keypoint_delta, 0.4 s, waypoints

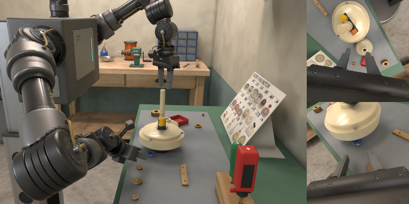R -48 484 844, 49 57 65, 80 0 -60, 50. L 52 270 1026, 1 100 0, -61 0 79, 40. Base. Camera 539, 1 32 95, 100 -2 0

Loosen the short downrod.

R500500500 L489445441525500507472500493 B500500500
